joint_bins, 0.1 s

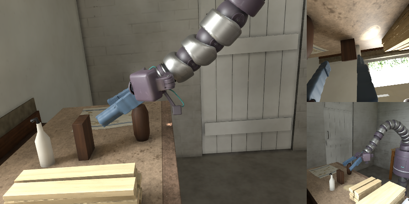R joints 11 20 3 21 -31 -8 18, 862 -125 126, 85 1 -52, -2 100 0, 99. Torso joints 234. Camera 693 523 367, 5 -95 -30, -100 -2 -8

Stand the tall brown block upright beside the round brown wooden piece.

127 130 128 126 129 129 129 218 128
